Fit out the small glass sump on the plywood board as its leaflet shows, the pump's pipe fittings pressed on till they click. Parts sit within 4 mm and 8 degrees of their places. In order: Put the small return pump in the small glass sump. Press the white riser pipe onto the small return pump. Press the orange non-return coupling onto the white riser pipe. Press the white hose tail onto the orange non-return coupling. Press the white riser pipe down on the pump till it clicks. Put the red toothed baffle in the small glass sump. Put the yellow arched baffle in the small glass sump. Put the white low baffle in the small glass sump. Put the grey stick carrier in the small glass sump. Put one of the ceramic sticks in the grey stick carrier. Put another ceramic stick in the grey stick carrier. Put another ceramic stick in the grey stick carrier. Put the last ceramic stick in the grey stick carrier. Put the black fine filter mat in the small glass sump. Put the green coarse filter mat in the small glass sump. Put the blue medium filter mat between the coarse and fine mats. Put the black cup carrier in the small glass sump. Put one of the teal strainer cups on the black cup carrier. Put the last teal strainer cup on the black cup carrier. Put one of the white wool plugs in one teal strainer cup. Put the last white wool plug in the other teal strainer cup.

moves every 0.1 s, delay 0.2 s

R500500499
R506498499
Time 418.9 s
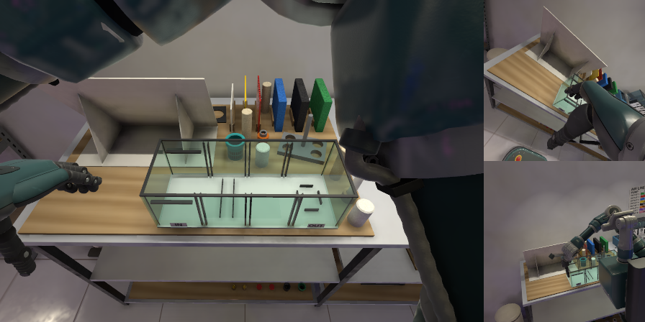C547 R437574290499600500502500600096t515488623i521606624m504606625r487607622l472604602e512496283 E502547

R516495499
R527491499
R536488499
R543485498
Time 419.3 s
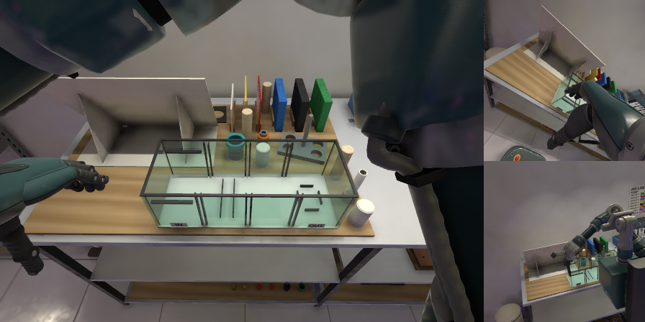C547 R443573290499600500502500600096t515488623i521606624m504606625r487607622l472604602e518495284 E502547

R548484498
R551484499
R551483499e556493496
R551483499e557496493
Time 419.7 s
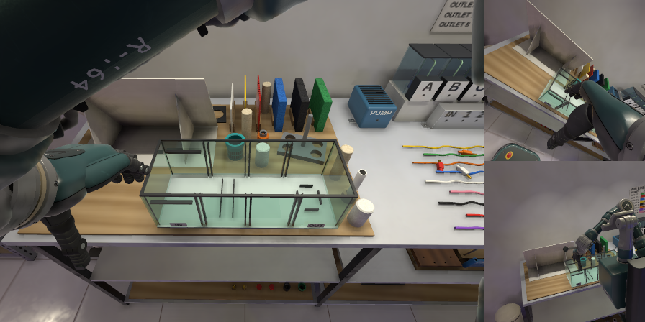C547 R462566290499600500502500600096t515488623i521606624m504606625r487607622l472604602e538491286 E502547

R550483498e558500491
R550484498e559505490
R550484498e560509487
R550484499e560514484
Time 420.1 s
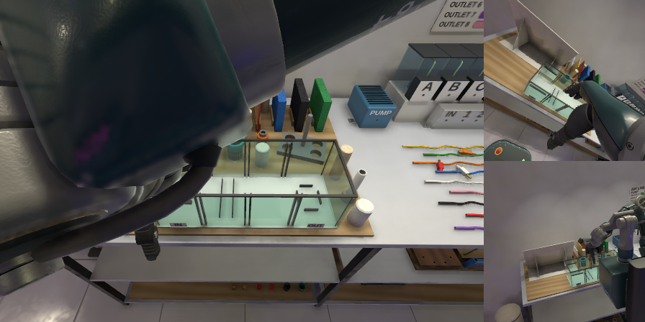C547 R484559290498600500502500600096t515488623i521606624m504606625r487607622l472604602e563490282 E502547

R549483499e559518481
R549483499e558522479
R549483499e556526476
R549484498e553531473
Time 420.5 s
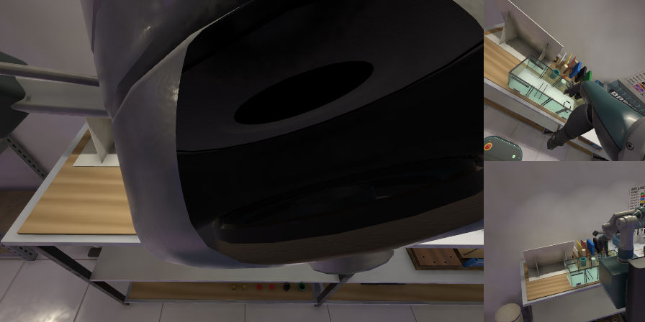C547 R505552290498600500502500600096t515488623i521606624m504606625r487607622l472604602e588498274 E502547

R549485498e549535470
R544491498e542535473
R536499499e532532477
R523507500
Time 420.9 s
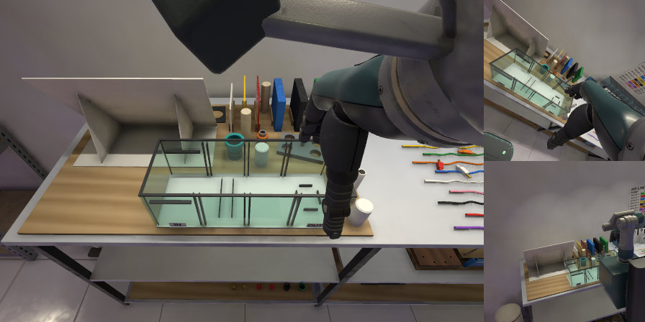C547 R526546290498600500502500600096t515488623i521606624m504606625r487607622l472604602e608511263 E502547

R511511500
R503510499
hold
R499501498500500500500
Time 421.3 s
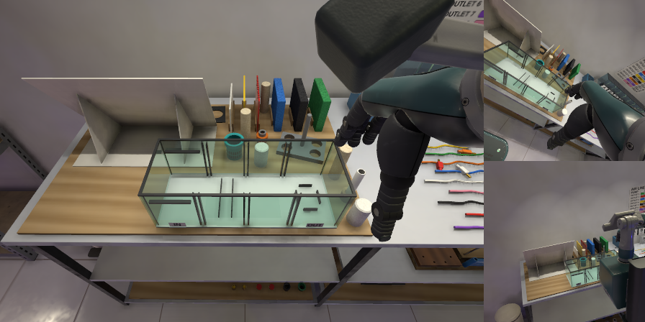C547 R533550290499600500502500600096t515488623i521606624m504606625r487607622l472604602e614519259 E502547

hold
R499499499
hold
hold
R499501499499500501500
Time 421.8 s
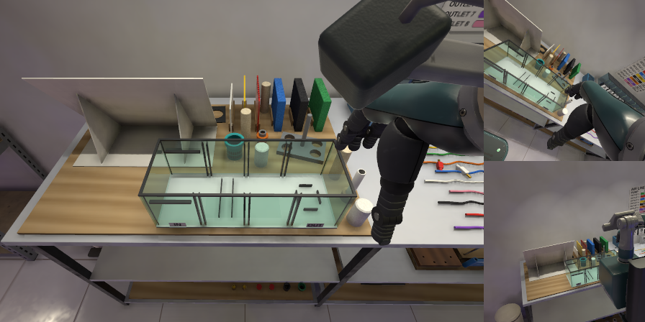C547 R533550290499600500502500600096t515488623i521606624m504606625r487607622l472604602e614519259 E502547

R498502498497502502500
R498504497495504504500
R497507497493506506500
R497509496490508509500
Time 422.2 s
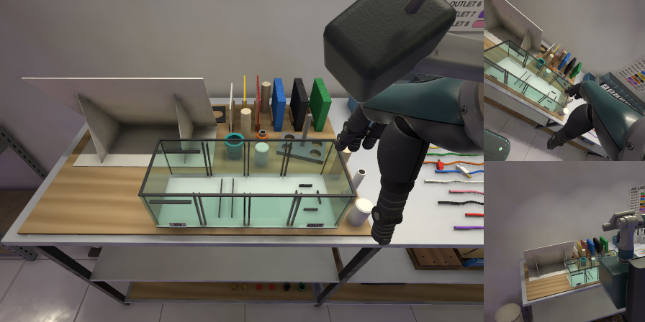C547 R533551290497600498503502600096t515488623i521606624m504606625r487607622l472604602e614519259 E502547

R497510495487510511500
R496511493485512513500
R495512492482515514500
R494512492479518515500
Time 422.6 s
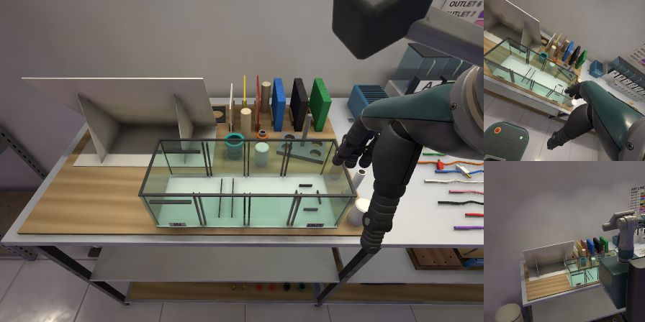C547 R532555287482597482515520597096t515488623i521606624m504606625r487607622l472604602e617524259 E502547

R493512492476521516500
R493511491473523516500e509523498
R494510491470526516500e508526497
R494508492467528515500
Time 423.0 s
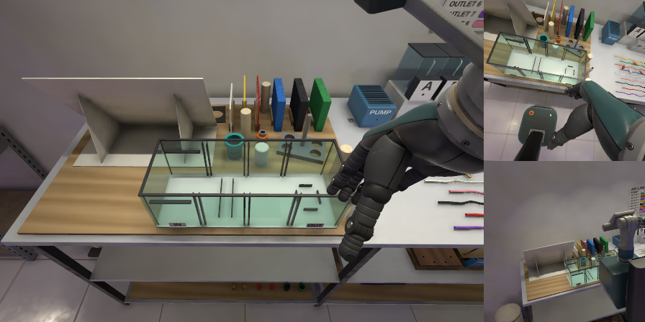C547 R529559284453580462531555578096t515488623i521606624m504606625r487607622l472604602e620532258 E502547

R494506494464530514500
R494503495460532513500
R492498496455533514500
R487489496453531515500
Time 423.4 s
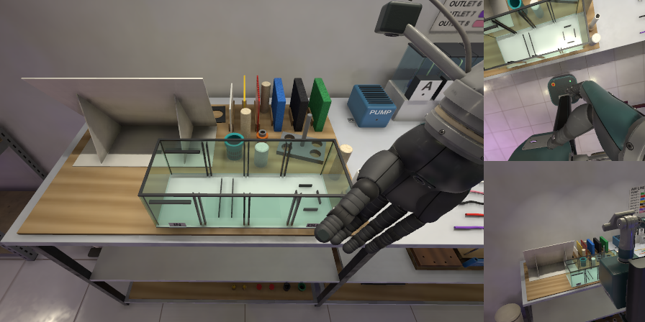C547 R525561281421545457537589525096t515488623i521606624m504606625r487607622l472604602e623541255 E502547

R481477497456526517500
R476465499462520520500
R474456502466516522500
R475450506468515522500
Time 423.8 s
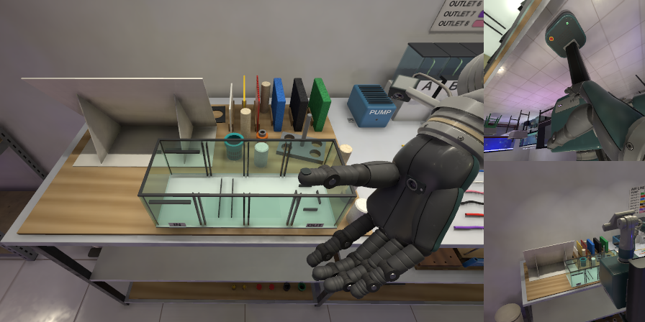C547 R519553280402501480511587453096t515488623i521606624m504606625r487607622l472604602e625547251 E502547

R478449510468514521500
R482450515467514520500
R486454521465515518500e500497499
R491461527462515516500
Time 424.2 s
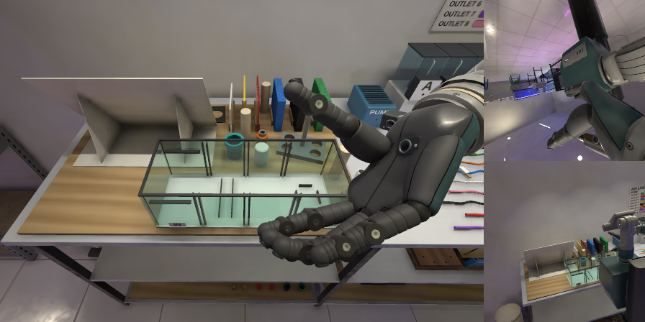C547 R509532285406469510474553419096t515488623i521606624m504606625r487607622l472604602e624548253 E502547

R494469531460514514500
R496479534458512512500
R496488535457511510500e499498502
R495498534456511507500e499494501
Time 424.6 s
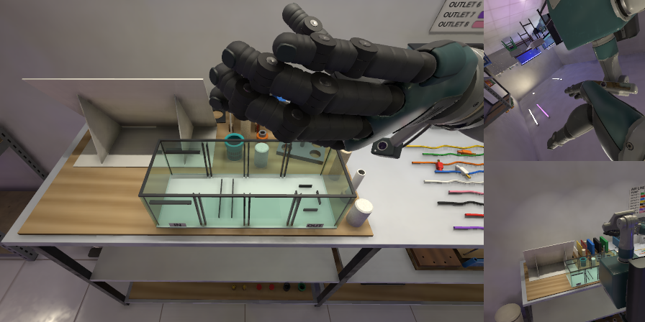C547 R507517300419467549450494413096t515488623i521606624m504606625r487607622l472604602e624547254 E502547

R492507529455509504500
R489515523455507500500
R486523516454506497500e496493509
R485529507455505495500
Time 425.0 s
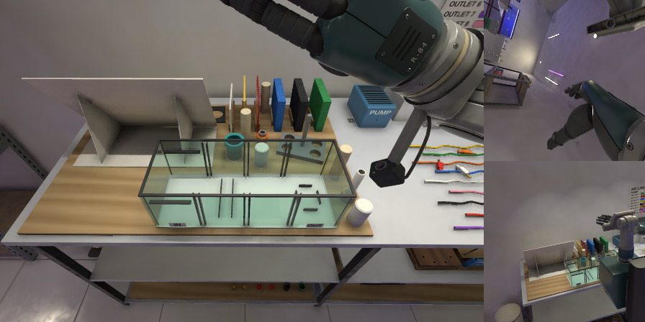C547 R506519315429501571443440444096t515488623i521606624m504606625r487607622l472604602e623545257 E502547

R486534498457504492500
R491533492460504489500
R499529488466505487500
R507523487473506486500
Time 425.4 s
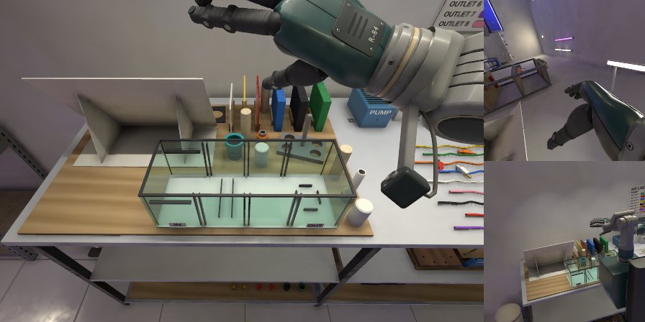C547 R501533318436551558435424495096t515488623i521606624m504606625r487607622l472604602e621541261 E502547

R514517488479507486500
R519512488483507486500
R521509487485507486500e503501493
R521508485487506487500
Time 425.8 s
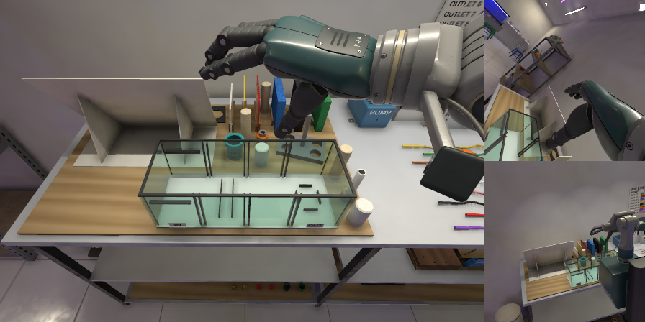C547 R506544312454580537423443528096t515488623i521606624m504606625r487607622l472604602e621538258 E502547

R521507484488505487500
R521505482489504488500
R520504481489503489500
R519503482490503489500
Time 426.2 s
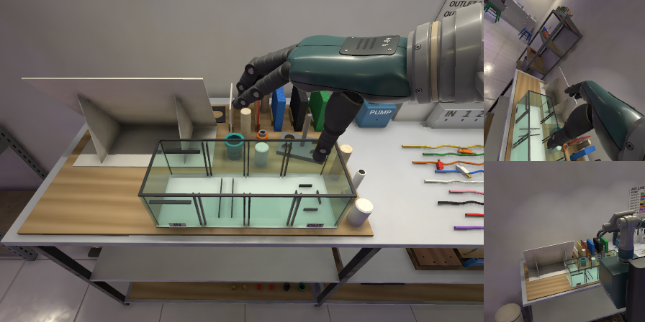C547 R515547307470592525418461542096t515488623i521606624m504606625r487607622l472604602e622538257 E502547

R517502482491502490500e501502497
R515502483492502491500
R514502484493501492500
R513500485494501493500
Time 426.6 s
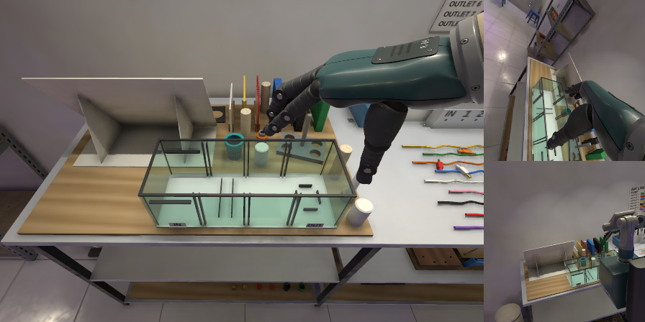C547 R526549298486598511415483550096t515488623i521606624m504606625r487607622l472604602e623538254 E502547

R511500487495501494500
R508500490496501495500
R506500492497500496500
R503499494498500497500
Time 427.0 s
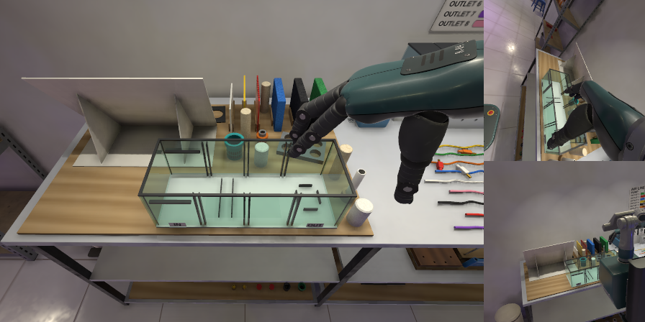C547 R531549292495600504415494553096t515488623i521606624m504606625r487607622l472604602e623538253 E502547

R501499496
hold
hold
R499500499
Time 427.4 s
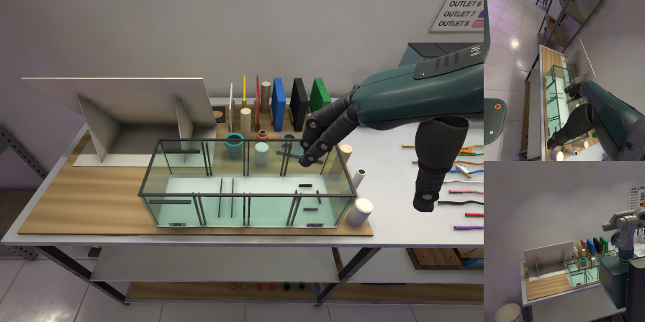C547 R534549290499600501415499553096t515488623i521606624m504606625r487607622l472604602e623538252 E502547

hold
hold
R498500498
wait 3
R498498499
R498493499e501496500
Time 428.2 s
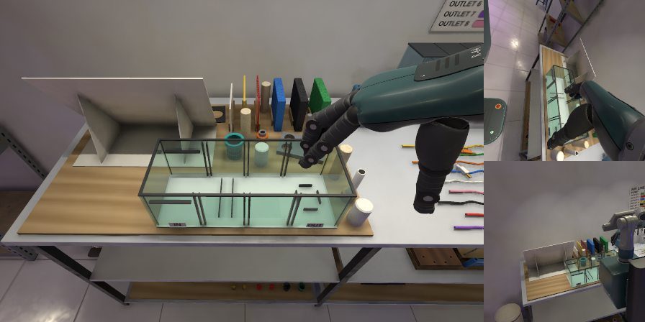C547 R533549290499600501415499553096t515488623i521606624m504606625r487607622l472604602e623538252 E502547

R499487499e501489499
R499481499e501483498
R499476498e500480498
R499474499e500479500
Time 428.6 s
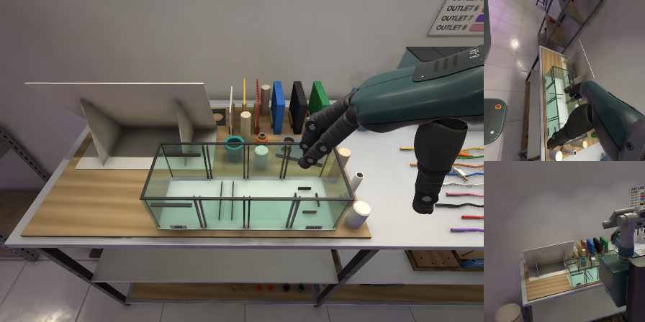C547 R533550290499600501415499553096t515488623i521606624m504606625r487607622l472604602e623538253 E502547

R499475499e500479499
R498477499e501480498
R498480498e501481498
R498479499e501480498
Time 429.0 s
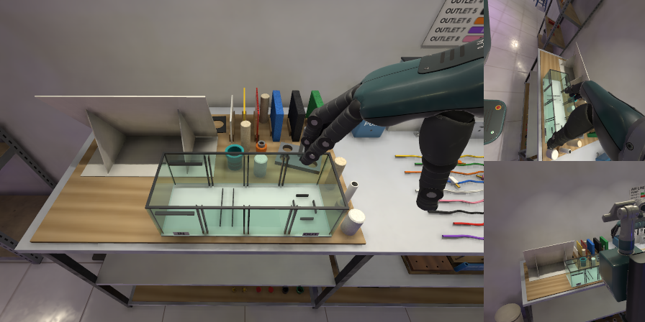C547 R533548290499600501415499553096t515488623i521606624m504606625r487607622l472604602e623537253 E502547

R499478499e501479498
R499476499e501479498
R499476499e501479498
R499476499e501478498
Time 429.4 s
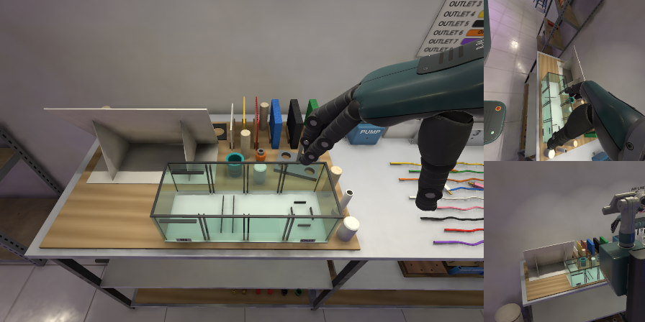C547 R533548290499600500415499553096t515488623i521606624m504606625r487607622l472604602e623538253 E502547

R498477498e501478497
R498477498e501478497
R499478499e501479497
R499482499e502481496
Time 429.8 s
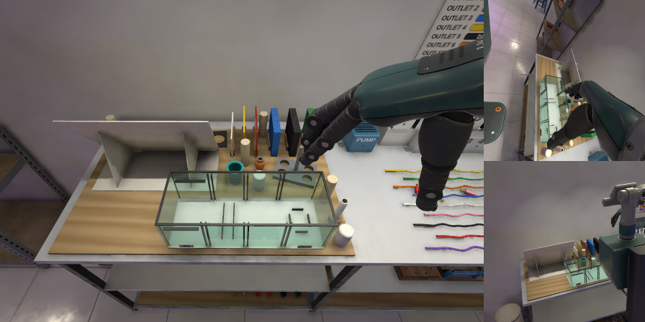C547 R533548289499600500415499553096t515488623i521606624m504606625r487607622l472604602e623538253 E502547

R499488499e502487496
R499494499e501495497
hold
hold
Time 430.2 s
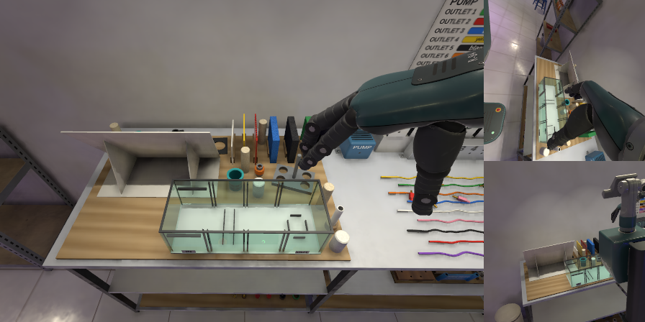C547 R533550290499600501415499553096t515488623i521606624m504606625r487607622l472604602e623539253 E502547

hold
hold
B500500502
B502501507
B503503517
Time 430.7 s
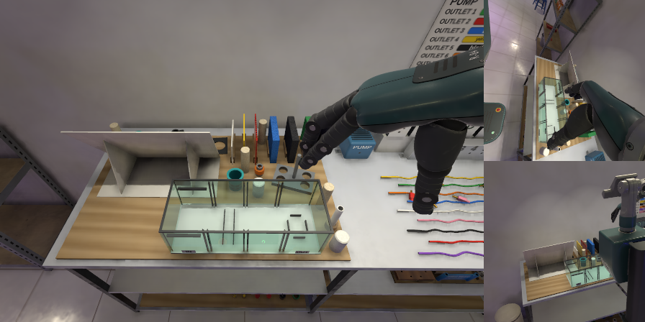C547 R533550290499600500415499553096t515488623i521606624m504606625r487607622l472604602e623538253 E502547

B505505527
R497500500 B507506536
B509507544
B511509552
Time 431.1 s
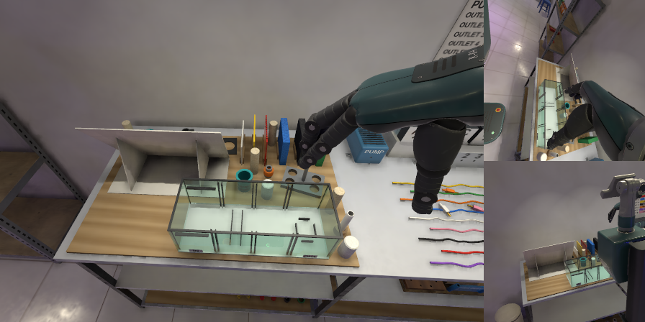C547 R533550290499600501415499553096t515488623i521606624m504606625r487607622l472604602e623538253 E502547

B512510560
B513511566
B514512572
B515513576
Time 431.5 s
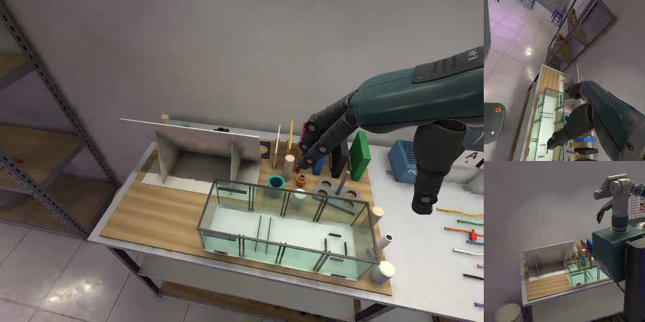C547 R533550290499600501415499553096t515488623i521606624m504606625r487607622l472604602e622538253 E502547

B515514580
B515515583
B516515584
B516515584
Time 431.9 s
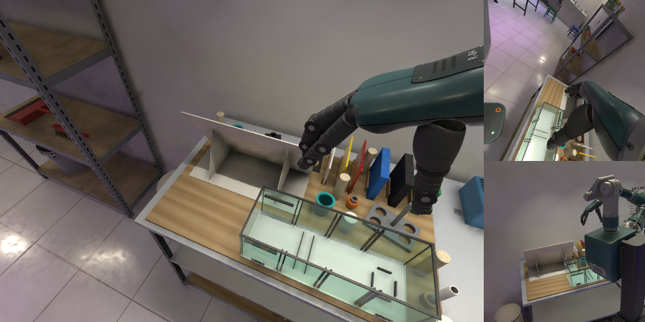C547 R533550290499600500415499553096t515488623i521606624m504606625r487607622l472604602e622538253 E502547

B516514583
B515514582
B515513578
B514513574
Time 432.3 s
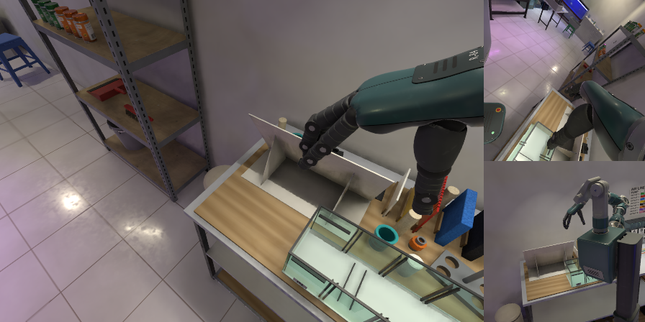C547 R533550289499600500415499553096t515488623i521606624m504606625r487607622l472604602e623538253 E502547

B514512569
B512511564
B511509556
B509508549
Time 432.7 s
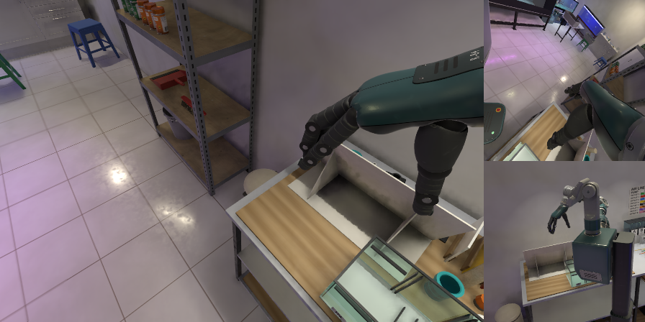C547 R533550289499600500415499553096t515488623i521606624m504606625r487607622l472604602e623538252 E502547

R499499498500500500500 B508507540
B506505532
B505503522
B503502513
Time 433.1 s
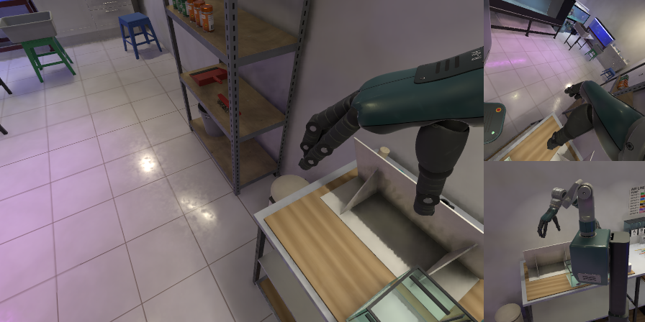C547 R533550289499600500415499553096t515488623i521606624m504606625r487607622l472604602e624538251 E502547

hold
hold
hold
hold
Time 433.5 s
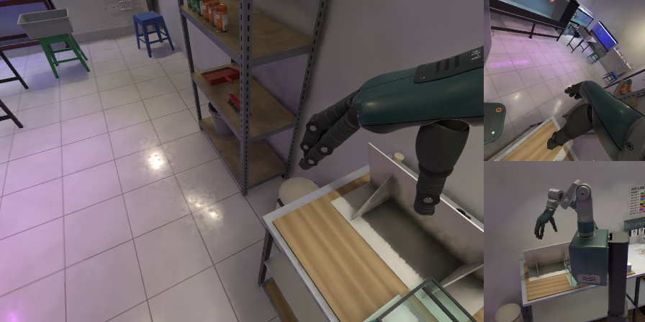C547 R533550289499600500415499553096t515488623i521606624m504606625r487607622l472604602e623538253 E502547

hold
hold
hold
hold
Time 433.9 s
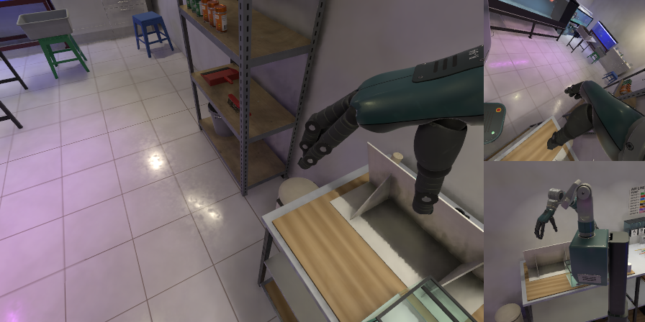C547 R533550290499600500415499553096t515488623i521606624m504606625r487607622l472604602e623538253 E502547

E496500
E479499
E451498
E417497
E387495
E363494
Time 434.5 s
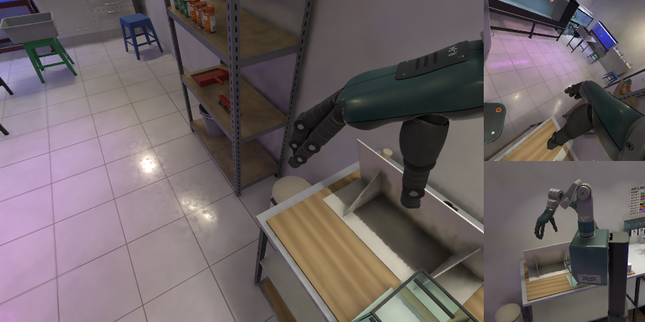C547 R526550293499600500410499543096t515488623i521606624m504606625r487607622l472604602e619538266 E495547

E349494
E344494
E351494
E369495
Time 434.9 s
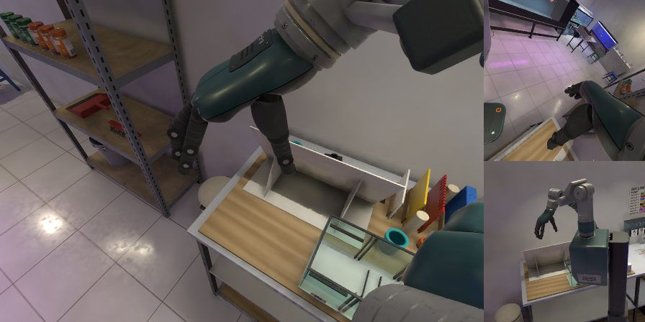C546 R489550296499600500401499488096t515488623i521606624m504606625r487607622l472604602e581539324 E462546

E396496
E430497
hold
hold
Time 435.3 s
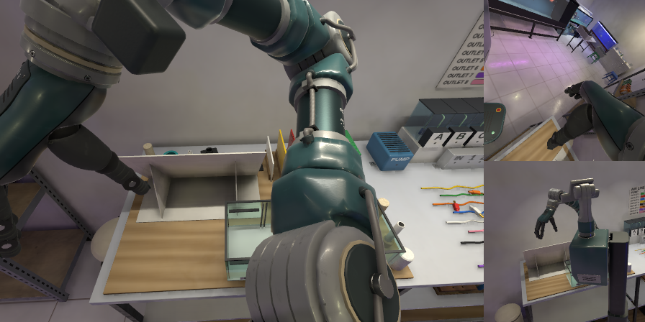C545 R459551281499600499419499442096t515488623i521606624m504606625r487607622l472604602e527539350 E434545

hold
hold
hold
hold
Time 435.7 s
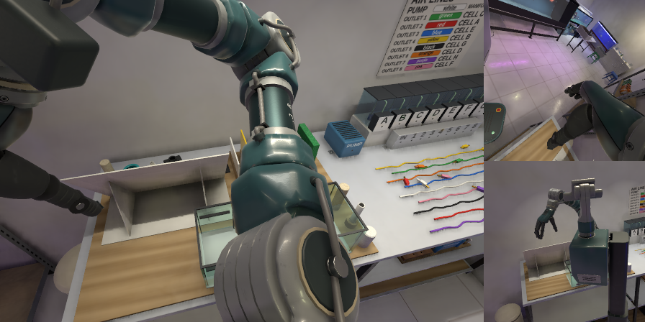C544 R453551275500600499427499431096t515488623i521606624m504606625r487607622l472604602e511539352 E426544

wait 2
Ri501500500r500492501l500498501
Ri502500500m501500500r500462496l502480507
Ri502500500m502500500r502438471l505449498
Rm502500500r502448450l507439471
Rr503476452l505461452
Rl502487463
